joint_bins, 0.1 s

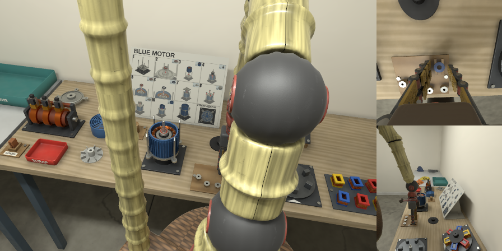R joints -22 11 46 105 0 18 0, 421 161 841, 0 0 -100, 37 -93 0, 40. Torso joints 264. Base. Camera -227 -27 1614, 65 37 -66, 52 -85 4

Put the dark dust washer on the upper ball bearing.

128 129 129 127 128 127 128 77 128 128 128 128
